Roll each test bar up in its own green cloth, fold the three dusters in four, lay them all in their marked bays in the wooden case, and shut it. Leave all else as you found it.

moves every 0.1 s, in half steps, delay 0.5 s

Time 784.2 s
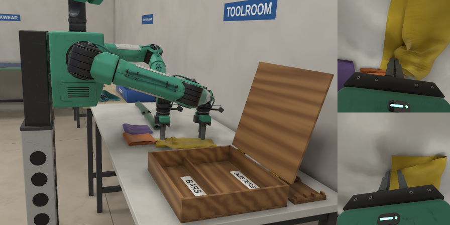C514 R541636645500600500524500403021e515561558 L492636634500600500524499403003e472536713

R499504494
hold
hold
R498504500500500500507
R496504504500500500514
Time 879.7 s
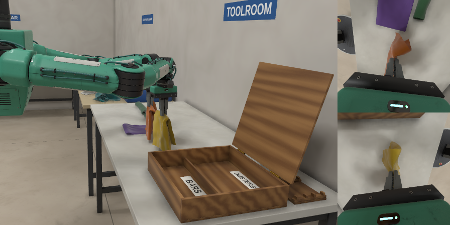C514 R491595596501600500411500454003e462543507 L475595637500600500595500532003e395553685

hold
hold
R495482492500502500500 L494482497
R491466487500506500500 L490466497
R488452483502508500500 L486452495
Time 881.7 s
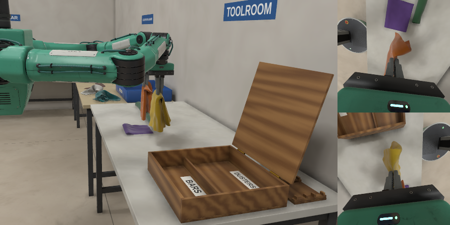C514 R486570588500600500405500469003e463532499 L469570636500600500595500531003e394535689

B516463500
B520454500
R499498494 B523447500
B525443501
B526441501
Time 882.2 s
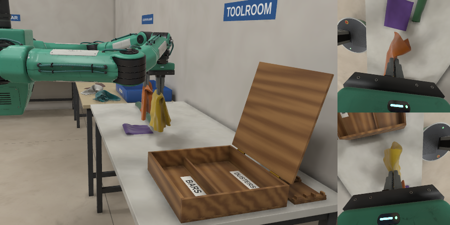C514 R488569586501600500405501468003e465532497 L471570634501600500595500531003e396535686

B526441500
B525444500
B523448500
B520455500
B516464500
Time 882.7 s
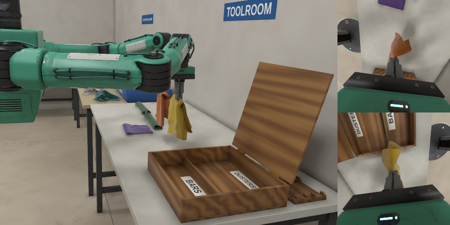C514 R508570563500600500405500469003e483532476 L491570610500600500595500531003e414535666

B511474500
B506485500
hold
hold
hold
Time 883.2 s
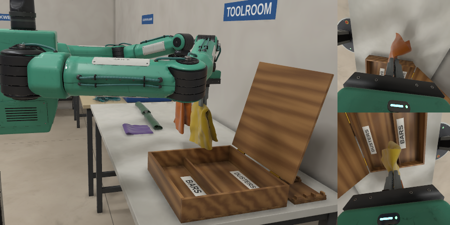C514 R529570540500600501405500468003e504532453 L511570587500600500595500532003e435535642

hold
hold
hold
hold
hold
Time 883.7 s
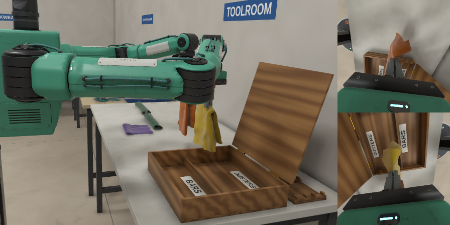C514 R532570536501600500405501468003e509532447 L514570584500600500595500532003e440535636

hold
hold
hold
hold
hold
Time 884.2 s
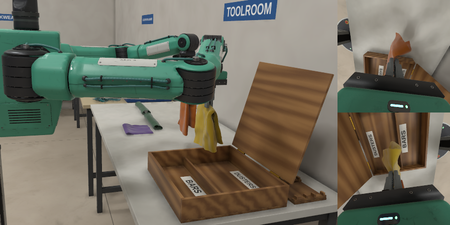C514 R532570536500600500405500468003e509532447 L515570583500600500595500531003e440535636

hold
hold
hold
hold
hold
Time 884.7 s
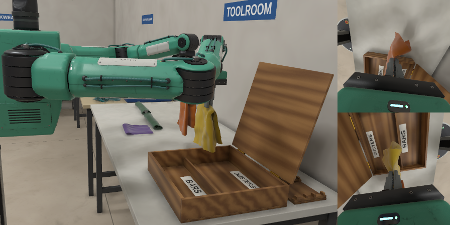C514 R532570536500600500405500468003e509532447 L515570584500600500595500532003e440535636

hold
hold
hold
hold
hold
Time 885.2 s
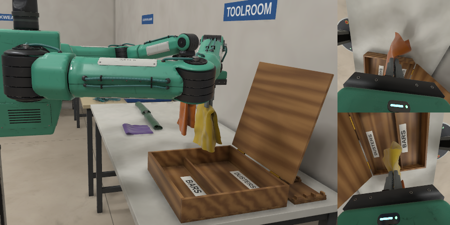C514 R532570536500600500405500468003e509532447 L515570584500600500595500532003e440535636

hold
hold
hold
hold
hold
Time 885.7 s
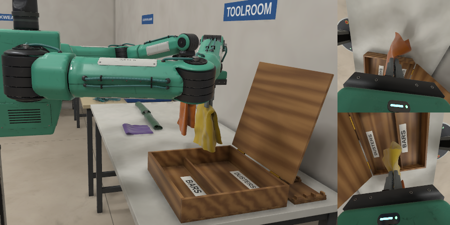C514 R532570536500600500405500468003e509532447 L515570584500600500595500532003e440535636

hold
hold
hold
hold
hold
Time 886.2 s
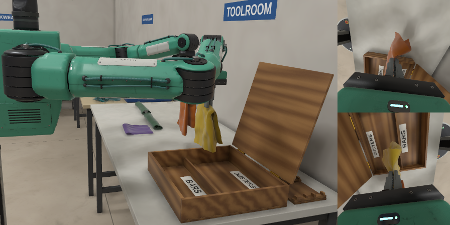C514 R532570536500600500405500468003e509532447 L515570584500600500595500532003e440535636

R496498498 L496498498 B501500500
R492498499 L492498499 B503499500
R488498499 L488498499 B504498500
R488500499 L486500499 B505497500
R484500499 L484498499 B507497500
R480498500 L480498500 B508497500
R478498500 L478498500 B509496499
R476498500 L474498500 B511495499
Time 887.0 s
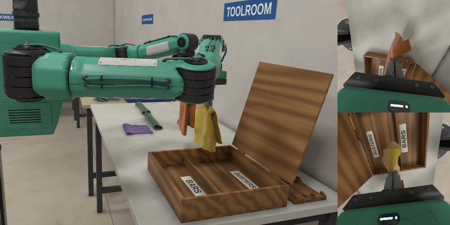C514 R532570536501600500405501468003e510532447 L514570584500600500595500532003e440535637

R472498501 L474498500 B512495500
R472498501 L472500501 B512495500
R468498503 L468498503 B513495500
R466498501 L466496501 B514494500
R466498501 L468498501 B515494500
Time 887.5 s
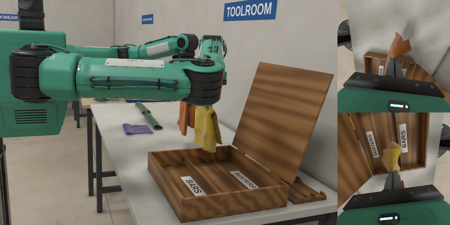C514 R532570536501600500405501469003e514532446 L514570583500600500595500531003e442536638

R468498501 L468498501 B515493500
R466498501 L466498499 B515493500
R464500501 L464498501 B515493499
R462498501 L464498501 B516494499
R464498501 L464498501 B516494500
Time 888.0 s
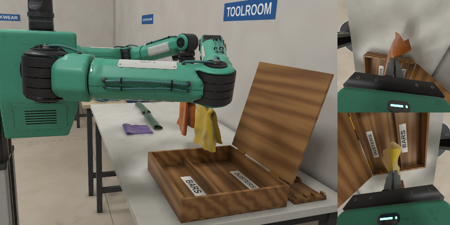C514 R532570536501600500405501469003e521533445 L514570584500600500595500531003e445536642

R468498503 L466500503 B515494500
R468498503e500494504 L468498501 B514494500
R468498501e500496502 L468496499e485496509 B514494500
R468498499 L468496499e481494512 B513494500
R472498499 L472498501 B513494500
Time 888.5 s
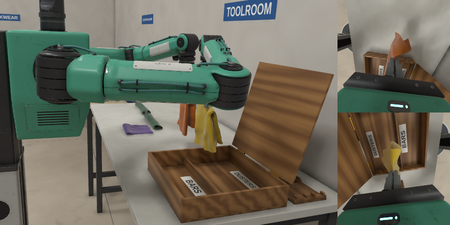C514 R532570536501600501405501469003e530534444 L515570583500600500595500531003e448537645

R474500500 L474500500 B512495500
R476500500 L476498500 B510496500
R478498500 L478498502 B509496499
R478496500 L478498500 B508496499
R484496499 L484498497 B507497500
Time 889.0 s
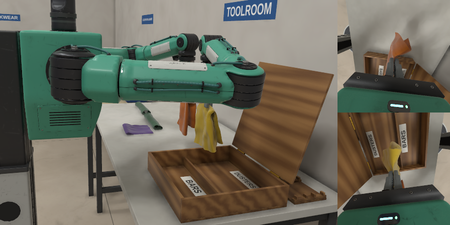C514 R532570536501600500405501469003e539533444 L515570583500600500595500531003e451537647

R488498499 L488498497 B505498500
R490498499 L490498499 B504499500
R492498499 L492498499 B503499500
R494498499
hold
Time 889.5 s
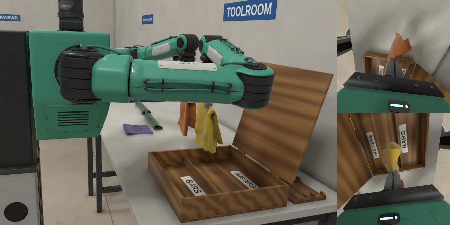C514 R532570535501600500405501469003e544533445 L515570583500600500595500531003e453537649

hold
hold
hold
hold
R500500498500506500500e500496500 L498498500500494500500
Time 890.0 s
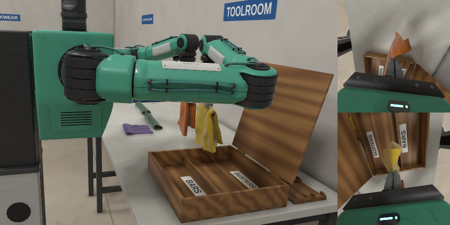C514 R532570536500600500405500469003e546533445 L515570583500600500595500531003e454537649

R502500500500514500500e500486496 L498498502500486500500e494486505
R504500502500518500500e498474500 L498498504500480500500e491476507
R504502502500520500500 L499496506500478500500
R504502502502522500500 L499496506500476500500
R504504502502524500500 L497498506500474500500
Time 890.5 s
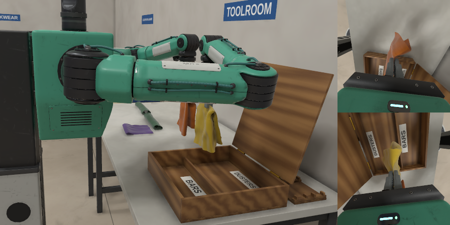C514 R532570536500600500405500469003e546533445 L515570583500600500595500532003e454537649

R506502501500526500500 L499498508500472500500
R506504503500528500500 L499498508500470500500
R506504503500530500500e500500502 L499498508500468500500
R508504503500530500500 L499498510500466500500
R508504503500530500500 L497498510500466500500
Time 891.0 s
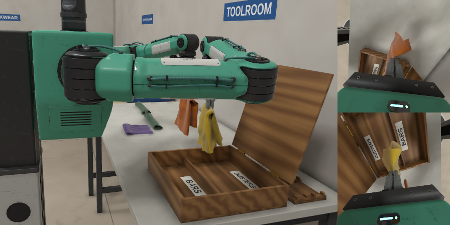C514 R534571537500600501401500487003e546530445 L515570585500600500587500549003e452534651

R508506503500532500500 L497498510500466500500
R508504503502534500500 L499498510500464500500
R508504503502534500500 L499498510500464500500
R508504501500534500500 L499498510500464500500
R508504503500534500500 L499496510500464500500
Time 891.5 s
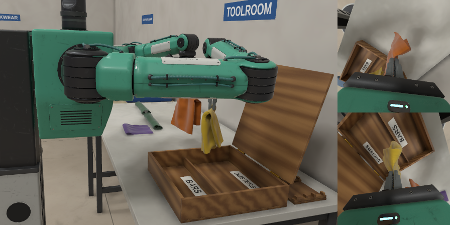C514 R536572538500600500401500514003e546530446 L515570588500600500569500573003e450533652

R508504503500534500500e501498508 L499498510500464500500
R508504503500534500500e501496506 L499498510500464500500e498494500
R508504503500532500500 L499498510500466500500
R506504503502532500500 L499496510500466500500
R506504503502532500500 L497498508500468500500
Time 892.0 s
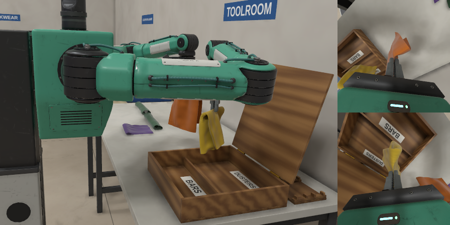C514 R539574540500600500410500544003e546531447 L515570592500600500541500591003e447534653

R508504503500532500500 L497498508500470500500
R508504503500530500500 L499498508500470500500
R506504501500528500500 L499498508500472500500
R506502501500526498500 L499498506502474500500
R506502501500526498500 L498496504502476500500
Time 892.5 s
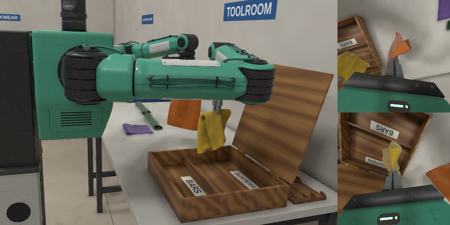C514 R541576541500600500428500569003e546531449 L515570595500600500510500600003e445533654

R506502501502524500500 L498496504500480500500
R504502502502522500500 L498498504500482500500
R504502500500520500500 L498498502500484500500
R502502500500516500500 L498498502500488500500
R502500500500514500500 L498498500500494500500
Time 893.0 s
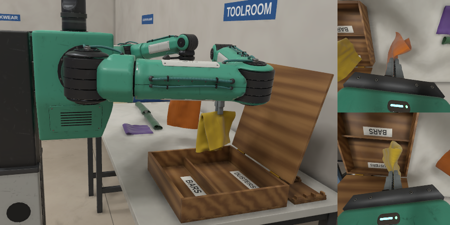C514 R543577543501600499449501586003e546532450 L515570598500600500484500599003e443533654

R502500500500512500500 L500498498500498500500
hold
hold
hold
hold
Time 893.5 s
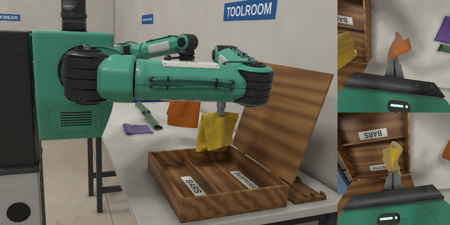C514 R545578544500600500466500594003e546533451 L515570600500600500470500595003e442533654

hold
R497498494 L497496494
hold
hold
hold
